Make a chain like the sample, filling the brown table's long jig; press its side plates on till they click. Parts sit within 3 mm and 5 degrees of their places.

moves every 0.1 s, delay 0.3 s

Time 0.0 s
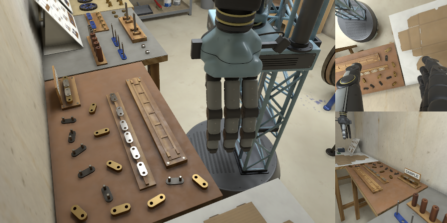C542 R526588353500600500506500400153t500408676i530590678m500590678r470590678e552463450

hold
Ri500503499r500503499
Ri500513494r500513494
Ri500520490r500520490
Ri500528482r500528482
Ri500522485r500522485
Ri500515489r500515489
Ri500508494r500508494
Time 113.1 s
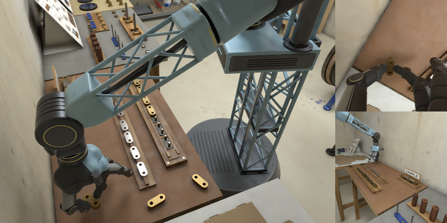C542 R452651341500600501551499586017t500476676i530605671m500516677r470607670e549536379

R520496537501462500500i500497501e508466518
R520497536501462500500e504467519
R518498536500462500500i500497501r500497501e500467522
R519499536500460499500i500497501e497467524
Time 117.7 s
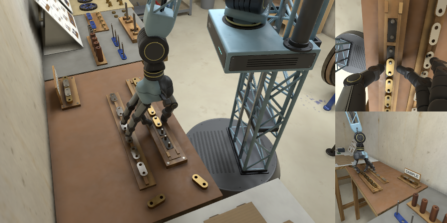C542 R490656415500600498407499462031t500470676i530609669m500525678r470608669e529479432

R501479471500483501500i500505496
R501486455501473501500e519501487
R501493447501466500500r500501499e511507483
R501498445501461500500e502511483
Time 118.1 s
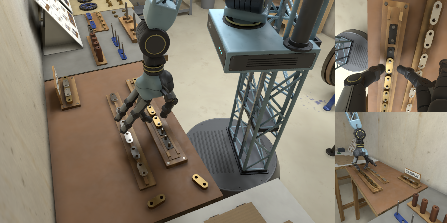C542 R490649412500600497411498454030t500472676i530623659m500525678r470623659e534476433

R501499445500457500500e495512486
R502500445499455500500e492512487
R501500445499455500500
R501501445499456501500
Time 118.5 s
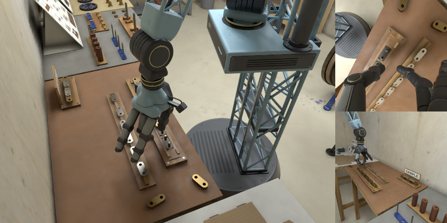C542 R491646389500600499446499416030t500472676i530625657m500525678r470624657e539478428

R501500445499458501500
R502502447499462500500
R501505450499468500500
R501509459498476500500
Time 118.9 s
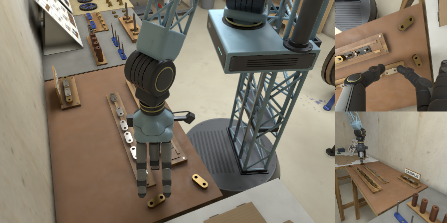C542 R491647366500600499509499400030t500472676i530625657m500525678r470625657e535484421

R501512472498484500500
R500510486499491500500
R500505495
hold
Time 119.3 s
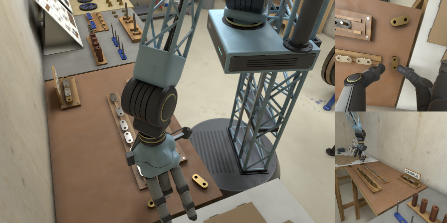C542 R492649346501600499551499414030t500472676i530625657m500525678r470625657e530492414

hold
hold
R499508500
R499516500e498510491
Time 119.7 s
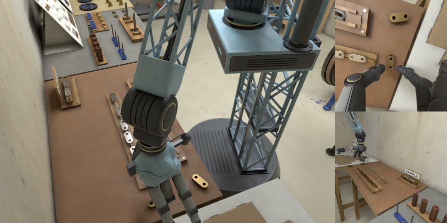C542 R492651344501600499555499417030t500472676i530625657m500525678r470625657e528495412

R499521500
R500519499
R500514500
R500509500
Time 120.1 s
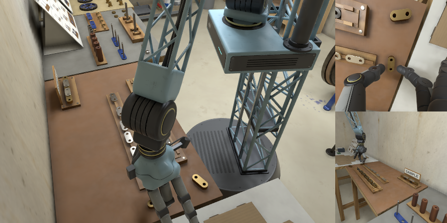C542 R492657344501600499555499417030t500472676i530625657m500525678r470625657e527499409

R500504500
hold
hold
Rt500503500m500497500
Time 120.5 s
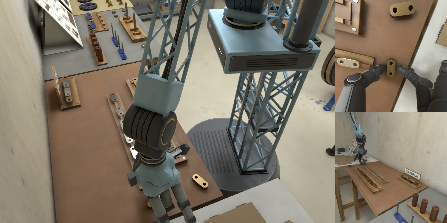C542 R492661344501600499555499416030t500472676i530625657m500525678r470625657e526501407

Rt500504500m500495500
hold
Rt500504500m500495500
Rt500504500m500495500
Rt500504500m500495500
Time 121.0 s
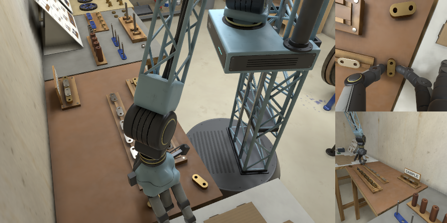C542 R492661344500600499555499416025t500474676i530625657m500522678r470625657e527501407

Rt500505500m500499500
Rt500501500m500498499
Rt500504498i500498501m500493497r500497503
Rt500506498i500494505m500488496r500493506
R501498500t500507497i500493506m500488495
R501491500499502500500i500492506m500489496r500492506
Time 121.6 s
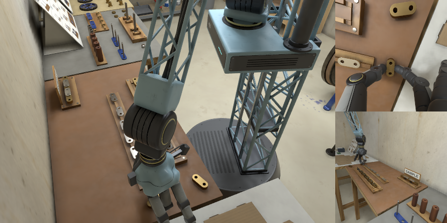C542 R492661344500600499555499416020t500476676i530625657m500519678r470625657e527501407

R500481507499508500500t500508497i500492506r500492506
R501473517500516500500t500508498i500492506r500492506
R503474529500526499500i500492505r500492505
R505480539500535499500i500492505r500492505
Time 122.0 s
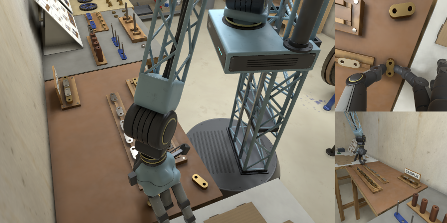C542 R492660344500600499554499416017t500476675i530618663m500516677r470618663e527500408

R504487545501541500500i500492505r500492505e523477514
R504492545501543500500i500492505r500492505e524482510
R504496542501542500500i500492504r500492504e521485508
R503498542501542500500e518487507
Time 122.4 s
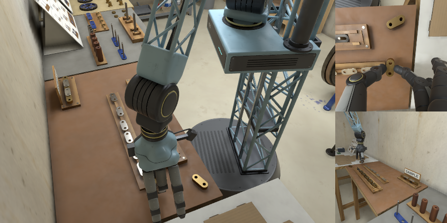C542 R493650355500600498521498402017t500476676i530608670m500516677r470608670e533490415

R504498544501543500500e516489507
R505499545500543500500i500496502r500496502e515489508
R505500545500539500500
R503501544501534500500
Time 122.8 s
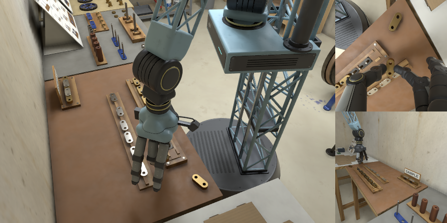C542 R494648373499600498459498409017t500476676i530598675m500517677r470599675e541483420

R503502538501526499500
R503504527501517500500
R501504516501510500500
R501503507
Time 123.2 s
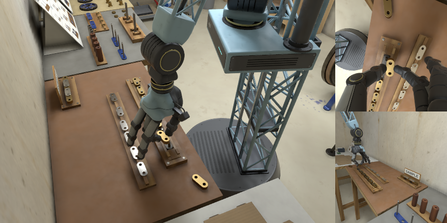C542 R496648392498600498415498447017t500476676i530595676m500517677r470595676e546478424

hold
hold
hold
R499502499500500499500
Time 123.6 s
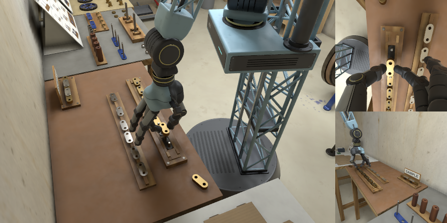C542 R496649400498600499407498463017t500476676i530595677m500517677r470595677e545477425

R497504498500500498500
R497504499
R499504500
R501505501
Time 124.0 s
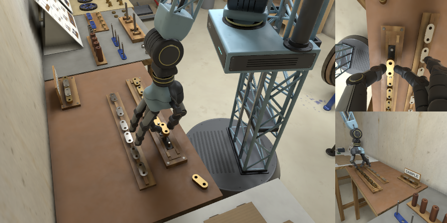C542 R496650400499600500407499463017t500476676i530595677m500517677r470595677e545478425

R500506501
R500506500
R500507500
R500507500t500508497m500491497
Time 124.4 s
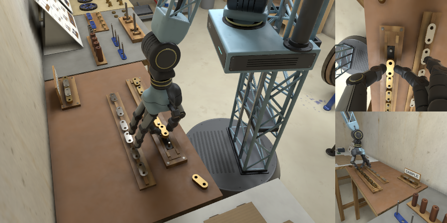C542 R496652400500600500407500463017t500476676i530595677m500516677r470595677e542479424

R500506501
R500503500
hold
hold
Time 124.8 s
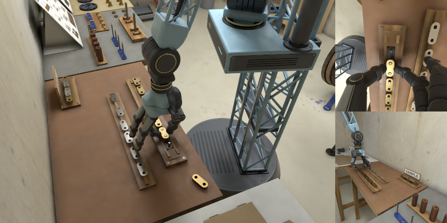C542 R496655400500600500407500463017t500476676i530595677m500517678r470595677e540481422

hold
Rt500504499m500495499
Rt500499500m500499500
Rm500501500
R500500501t500499500
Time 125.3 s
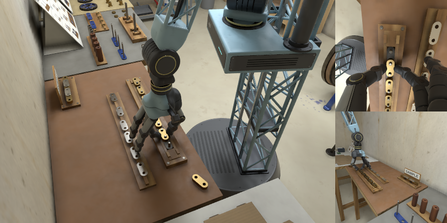C542 R496656400500600500407500463017t500477676i530595677m500517678r470595677e539482422

Rt500499500m500501500
Rt500499500m500501500
Rt500495500m500505500
hold
Rt500497500i500509496m500505500r500509496
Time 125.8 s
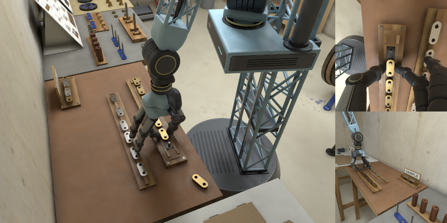C542 R496656400500600500407500463021t500475676i530595677m500519678r470595677e539482422

Ri500517491m500503500r500517491
R501494499t500501500i500518489m500502500r500517490
R501484498i500515490r500514491
R507478490500497500500i500513491r500512491
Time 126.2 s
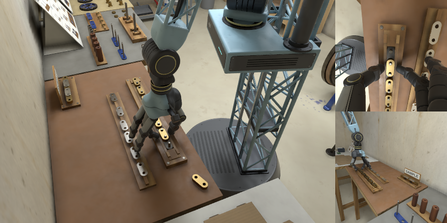C542 R496656400500600500407500463030t500471676i530599675m500524678r470599675e539482422

R516480475500494500500i500512491r500511491
R525488462500490501500r500508493e532499490
R528494455500488501500i500504496r500506495
R530498454500487501500
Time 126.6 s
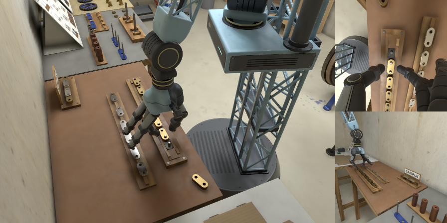C542 R498649397500600499408500460030t500472676i530619662m500525678r470617663e544479424

R529500454500486500500
R529502455500486500500
R527504458499488500500
R522507466499491501500
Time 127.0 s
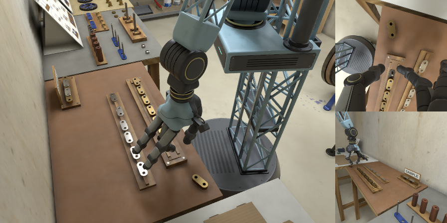C542 R510647378499600500417499445030t500472676i530624658m500525678r470625657e556479419

R515511477499495500500
R509510487499497500500
hold
hold
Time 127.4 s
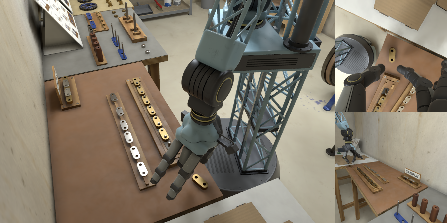C542 R521649362498600500427498432030t500472676i530624657m500525678r470625657e563484413

hold
hold
R500508500
R499516499500501500500
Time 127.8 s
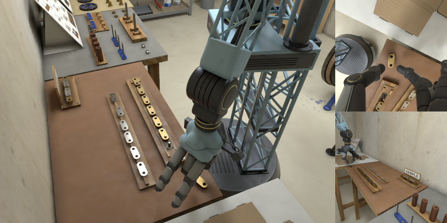C542 R522651360498600499428498431030t500472676i530624657m500525678r470625657e563486410

R499521499e496514487
R499519500e496513488
R500514501
R500509501
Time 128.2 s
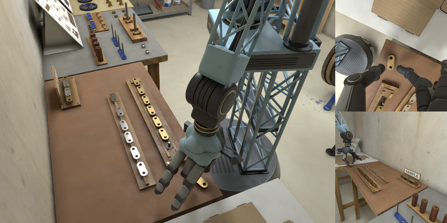C542 R522656359498600499427498431030t500472676i530625657m500525678r470625657e562488408

R500505501
hold
hold
R500502500500500500500t500501501m500498500
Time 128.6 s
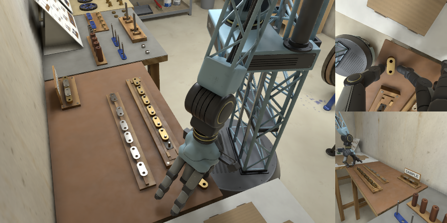C542 R522661359499600499427498431030t500472676i530625657m500525678r470625657e561492405

Rt500504501m500494500
Rt500504500
Rt500505500m500494500
Rt500506500m500494500
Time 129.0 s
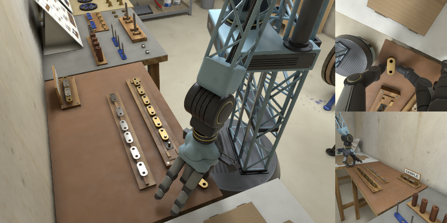C542 R522661360499600499427499432029t500472676i530625657m500524678r470625657e561492405

Rm500494500
Rt500506500m500499500
Rt500503499i500499501m500495498
Rt500506497i500495504m500491496r500497502
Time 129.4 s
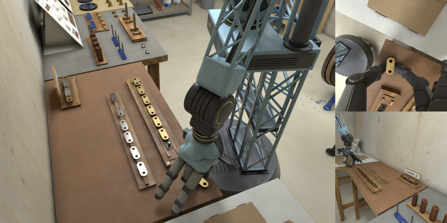C542 R522661360499600500427499432020t500475676i530625657m500518679r470625657e560492405

Rt500509496i500493506m500486494r500493506
R499501500i500492506m500488495r500492507
R499494500i500492506r500492506
R498484502499502501500i500492506r500492506
R492474512499506500500i500492505r500492506
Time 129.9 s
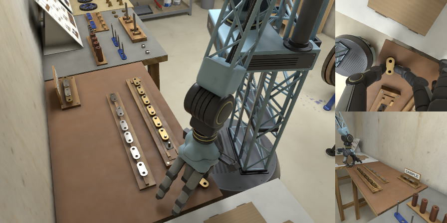C542 R522661360499600500427499432017t500476676i530620661m500516678r470620661e560492404

R484471523500510500500i500492505r500492505
R475477534500514500500i500492505r500492505
R472486541500517500500i500492505r500496503
R470494542500517500500i500492505r500494503
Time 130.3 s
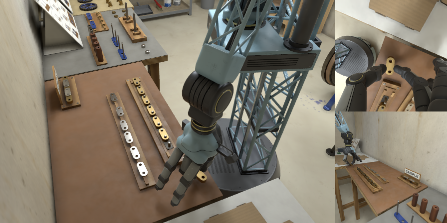C542 R519654363499600499423498436017t500476676i530610668m500516678r470612668e561488409

R471498539501514500500i500491504r500496502e487495509
R478501530501510500500i500493504r500501499
R486503521501506500500
R492502511
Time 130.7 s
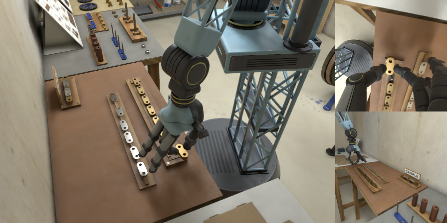C542 R507648379498600498410498456017t500476676i530601673m500516678r470604673e556481417

hold
R501499500500500501500
hold
hold
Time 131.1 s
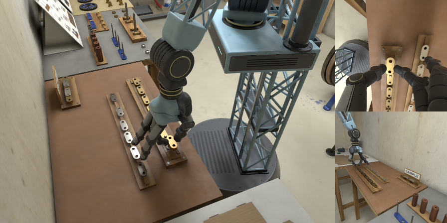C542 R502649387499600499407499462017t500476676i530596676m500516678r470602674e552480419

R498503500499499499500
R496505499498499497500
R496505500498499498500
R499504500
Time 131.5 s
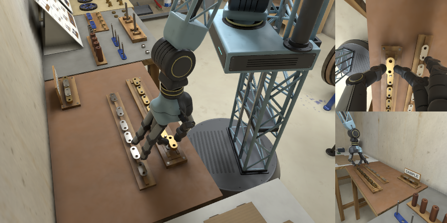C542 R502649387498600499407498462017t500476676i530595677m500516678r470603674e552480419

R501505500
R500506500
R499507500
R499506500
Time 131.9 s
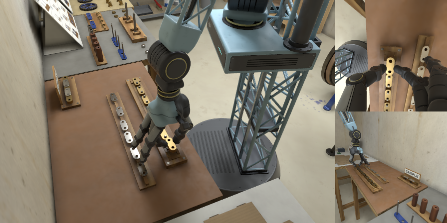C542 R501652386500600497408499461017t500476676i530595677m500516678r470603674e547481420

R499505500
hold
R501501500
R501501501
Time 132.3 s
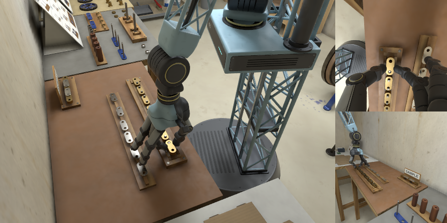C542 R501655386500600497408499461017t500476676i530595677m500516678r470603674e546483418

R501501501
R502501501
R501502500
R499503500
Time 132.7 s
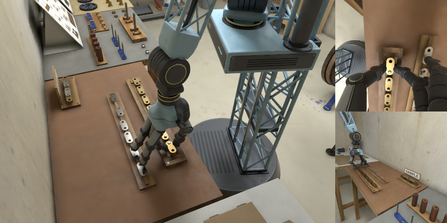C542 R501655386500600497408499461017t500476676i530595677m500516678r470603674e545483418

hold
hold
hold
hold
